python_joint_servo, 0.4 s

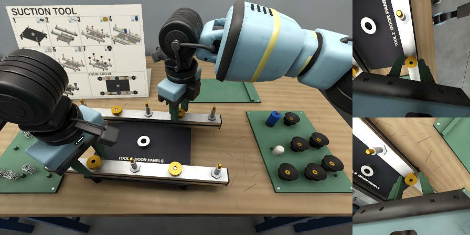R joints 122 13 -88 89 -87 93 21, 505 -10 944, 0 0 -100, 82 -58 0, 38. L joints 119 49 -83 135 96 -95 -31, 358 181 944, 0 0 -100, -89 46 0, 38. Torso joints 384. Base. Head 0 50. Camera 200 0 1282, 65 0 -76, 0 -100 0
right.servo_j([2.130, 0.233, -1.536, 1.546, -1.514, 1.618, 0.362])
right.gripper.move(0.038)
left.servo_j([2.083, 0.859, -1.444, 2.359, 1.672, -1.660, -0.543])
left.gripper.move(0.038)
torso.move(0.384)
base.move(0.000, 0.000, 0.000)
head.move(-0.001, 0.869)

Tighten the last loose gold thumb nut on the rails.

right.servo_j([2.129, 0.233, -1.535, 1.545, -1.515, 1.620, -0.486])
left.servo_j([2.112, 0.859, -1.476, 2.359, 1.677, -1.641, 0.244])
